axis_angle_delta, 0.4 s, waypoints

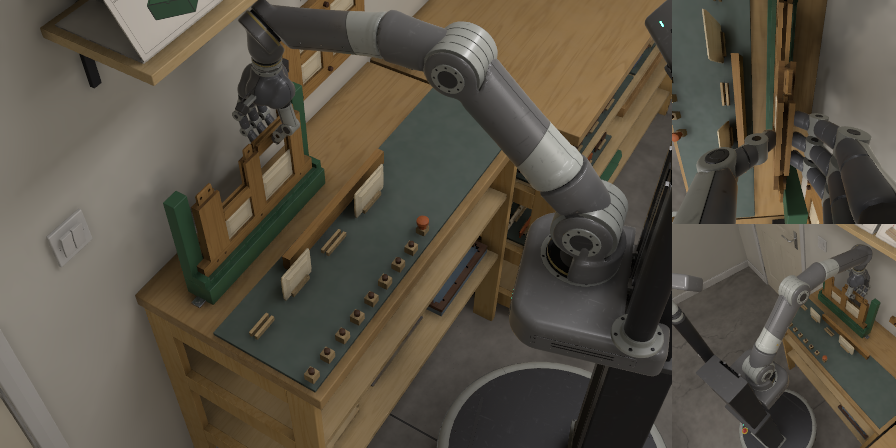R 734 -111 263, 10 -2 -100, 96 -26 10, 14, tips 0 -20 176, 30 17 178, 0 17 178, -30 17 178. Base. Camera 113 1133 1505, 24 -62 -75, -95 -31 -5

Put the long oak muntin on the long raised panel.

position: 0.0 0.0 -4.5; rotation: 0.05 0.04 -1.00 0.5; gripper: 0.0; thumb: 0.0 2.2 -1.1; index: 0.0 -1.1 -0.4; middle: 0.0 -1.3 -0.5; ring: 0.0 -1.1 -0.4
base: 0.0 0.0 -0.1
